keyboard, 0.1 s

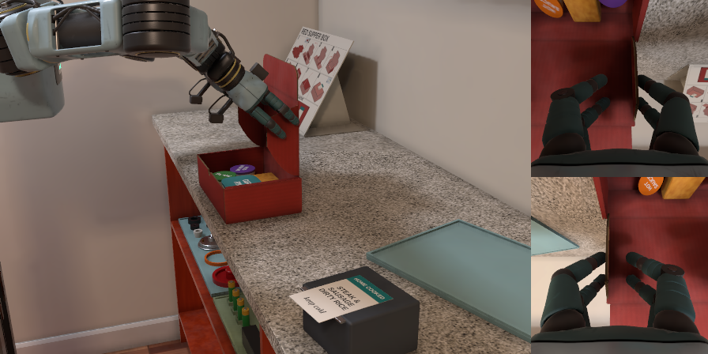R 24 323 1247, 67 71 22, -31 0 95, 23, tips 19 -24 130, 19 16 129, -19 17 129, -19 -26 131. L -33 323 1420, 67 71 22, -31 0 95, 35, tips 18 28 131, 19 -24 131, -19 -22 130, -19 30 132. Base. Camera 1389, -1 33 94, 100 3 0

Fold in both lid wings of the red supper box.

R> d1 r16 s9 k1 q4 j1 x1 thumb 0 -3 2 index 0 3 2 ring 0 -3 2 L> a11 r9 w2 e1 x15
